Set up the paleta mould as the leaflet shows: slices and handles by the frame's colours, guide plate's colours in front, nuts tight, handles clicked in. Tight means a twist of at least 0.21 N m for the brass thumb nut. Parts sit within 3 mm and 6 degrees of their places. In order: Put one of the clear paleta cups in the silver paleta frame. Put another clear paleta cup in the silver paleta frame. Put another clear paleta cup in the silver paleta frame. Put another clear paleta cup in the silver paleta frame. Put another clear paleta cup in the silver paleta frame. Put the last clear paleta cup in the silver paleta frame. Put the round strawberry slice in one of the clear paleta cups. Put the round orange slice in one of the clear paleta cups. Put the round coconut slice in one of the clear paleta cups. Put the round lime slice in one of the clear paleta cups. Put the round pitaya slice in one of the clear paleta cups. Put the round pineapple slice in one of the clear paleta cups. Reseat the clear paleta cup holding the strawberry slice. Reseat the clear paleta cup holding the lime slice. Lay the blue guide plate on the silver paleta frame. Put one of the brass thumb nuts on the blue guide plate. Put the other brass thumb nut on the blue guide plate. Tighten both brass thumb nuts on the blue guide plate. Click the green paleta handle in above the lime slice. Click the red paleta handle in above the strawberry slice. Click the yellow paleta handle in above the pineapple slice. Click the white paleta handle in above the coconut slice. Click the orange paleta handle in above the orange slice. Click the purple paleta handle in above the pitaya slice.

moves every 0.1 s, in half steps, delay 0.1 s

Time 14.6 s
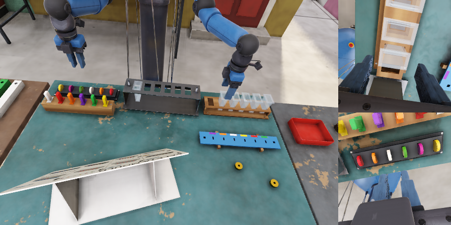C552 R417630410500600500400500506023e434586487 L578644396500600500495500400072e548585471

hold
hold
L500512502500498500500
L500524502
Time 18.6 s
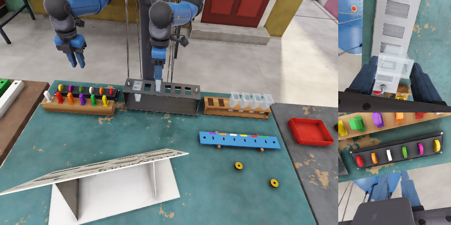C552 R417630410500600500400500506023e434586487 L499625399500600500494500400055e533584469

L463498511
L483498505
L496500501500502500500
hold
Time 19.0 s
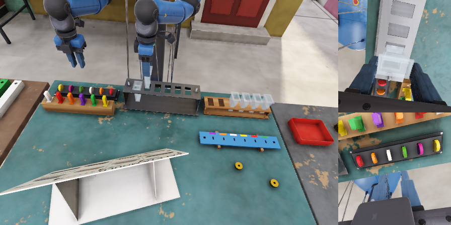C552 R417630410500600500400500506023e434586487 L489625402500600500494500400055e531584468

hold
L500514500
L500532500
L502550502
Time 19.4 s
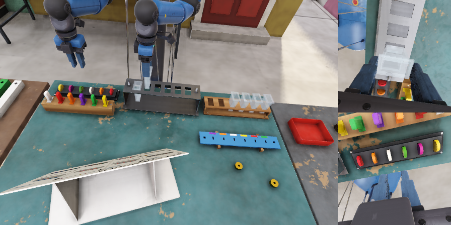C552 R417630410500600500400500506023e434586487 L489626402500600500493500400055e531584468

L502562502
L502566500
L500562500
L500550500
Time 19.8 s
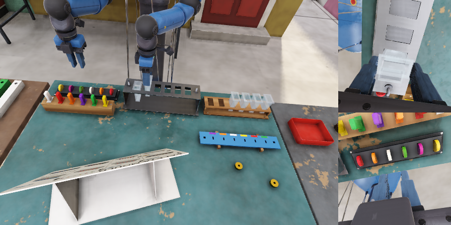C552 R417630410500600500400500506023e434586487 L489641402500600500493500400055e532584470

L500538500498500500517
L502520500
hold
hold
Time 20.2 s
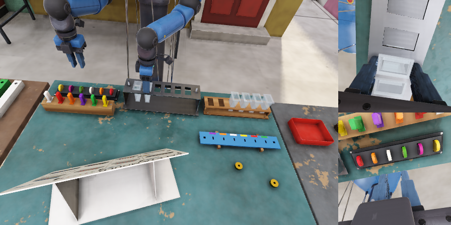C552 R417630410500600500400500506023e434586487 L489648402500600500493500400069e532585470

hold
hold
L502486500
L506474501
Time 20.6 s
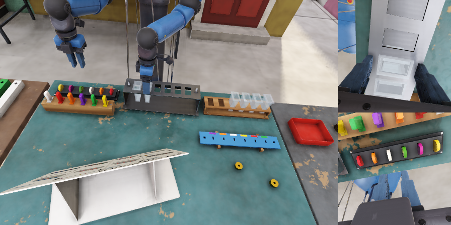C552 R417630410500600500400500506023e434587487 L490647402500600500493500400072e532585470

L522476500
L542484498
L570492495
L590498493
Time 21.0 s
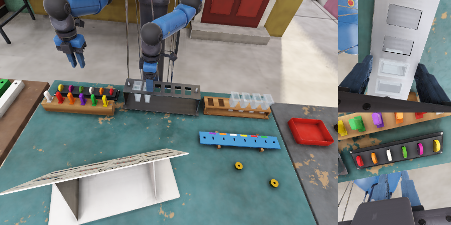C552 R417630410500600500400500506023e434586487 L496643402500600499493499400072e536585473

L601500493
L604500493
L604502493500498498500
L604502493
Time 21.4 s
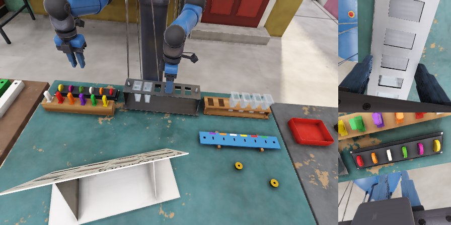C552 R417630410500600500400500506023e434586487 L516643400499600500493500400072e539586477

L604500493
L604500493
L604502493
L604502493500498500500
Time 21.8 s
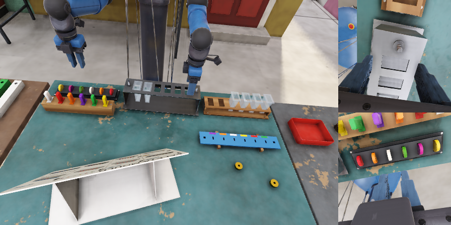C552 R417630410500600500400500506023e434586487 L539643399499600499494499400072e542586479

L604500493
L606500492
L606502492
L604502493502498498500
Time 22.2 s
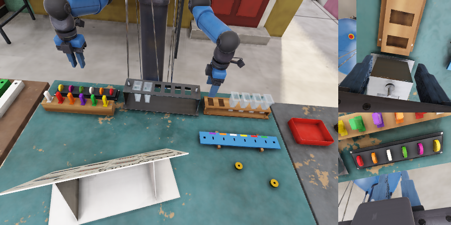C552 R417630410500600500400500506023e434586487 L565643398499600500495499400072e546586474

L602500491
L594500491
L570500493
L542498496
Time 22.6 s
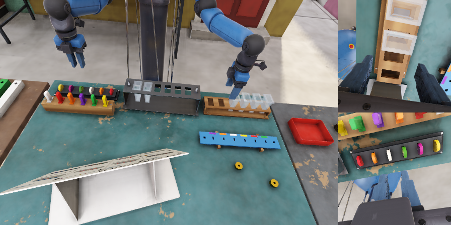C552 R417630410500600500400500506023e434586487 L585644397499600500496500400072e551584468

L520498498
hold
hold
hold
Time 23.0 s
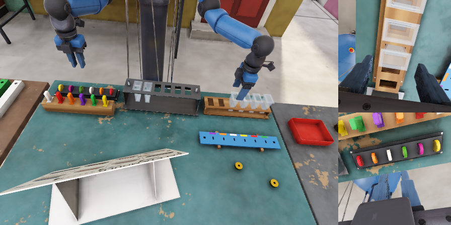C552 R417630410500600500400500506023e434586487 L591644396499600500496500400072e553584466

L500512500
L500526500
L500530500
L500528500
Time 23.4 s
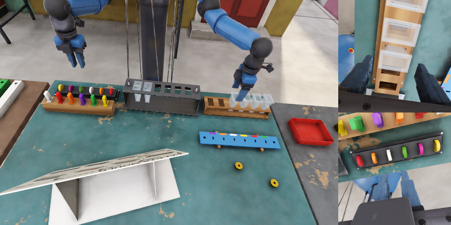C552 R417630410500600500400500506023e434586487 L590647396500600500496500400072e553584466

L500516500
L500504500498498498500
hold
L498500502500500500479
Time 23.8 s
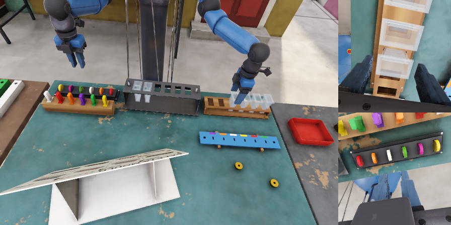C552 R417630410500600500400500506023e434586487 L591651396500600500496500400072e553584466

hold
hold
hold
hold
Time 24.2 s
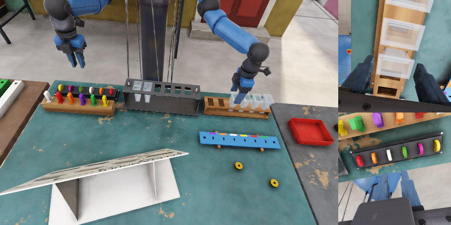C552 R417630410500600500400500506023e434586487 L590651396500600500496500400056e553584466

hold
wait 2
L500486500
L500468500
L500442500
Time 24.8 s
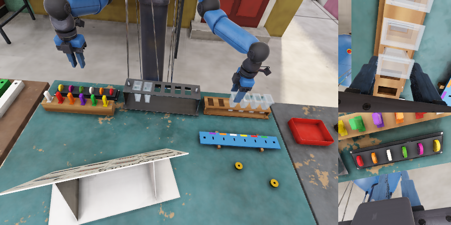C552 R417630410500600500400500506023e434586487 L590649396500600500496500400055e552584467

L496422501
L486416499
L471424495
L449442489
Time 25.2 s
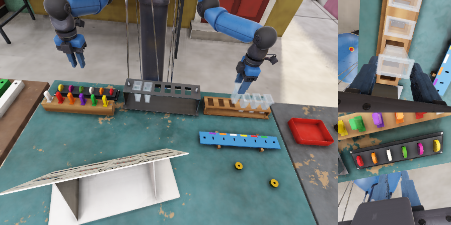C552 R417630410500600500400500506023e434586487 L588632396500600499496499400055e552584467

L428462487500502500500
L414482484
L405494483500502502500
L403498481500502502500
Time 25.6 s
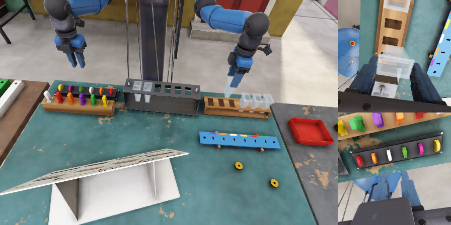C552 R417630410500600500400500506023e434586487 L574625393501600499495499400055e549584467

L401500482500502502500
L401500482500502502500
L401500484500502500500
L401500494
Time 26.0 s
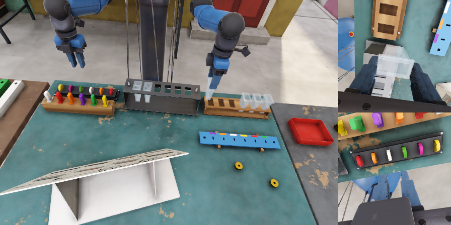C552 R417630410500600500400500506023e434586487 L550625388500600500494500400055e543584466

L402498508498502502500
L402498522
L404500532
L407500536
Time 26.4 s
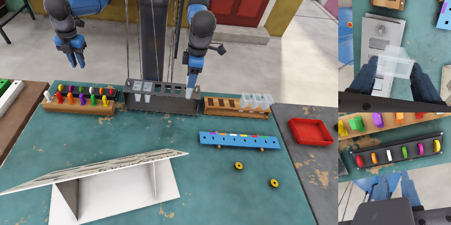C552 R417630410500600500400500506023e434586487 L530625390500600499493499400055e540585468

L409500537
L411500535
L418500531
L441500523
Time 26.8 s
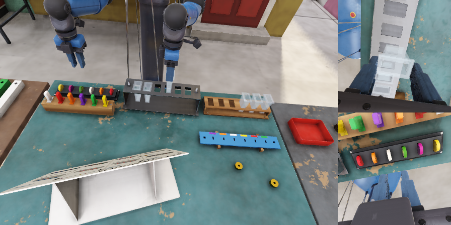C552 R417630410500600500400500506023e434586487 L508625399500600499493499400055e536585471

L464500515
L483500505
L496500501
hold
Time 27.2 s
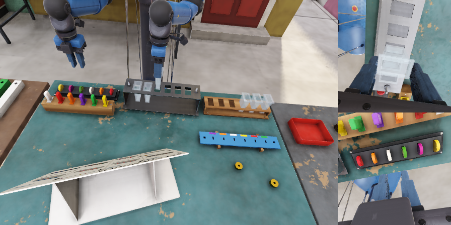C552 R417630410500600500400500506023e434586487 L500625401500600499493499400055e535585471

hold
L500514500
L500532500
L500548502
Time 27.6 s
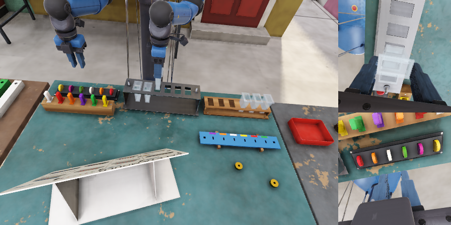C552 R417630410500600500400500506023e434586487 L501626401500600499493499400055e535585472

L500560502
L500566502
L500562500500498500500
L500550500
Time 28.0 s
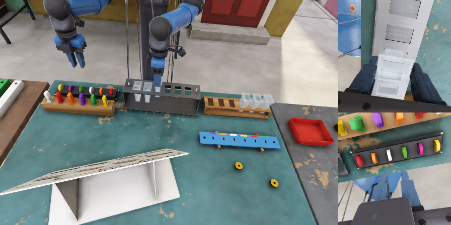C552 R417630410500600500400500506023e434586487 L501641402500600500493500400055e536585473

L500536500500500500517
L502520500
L502504500
hold
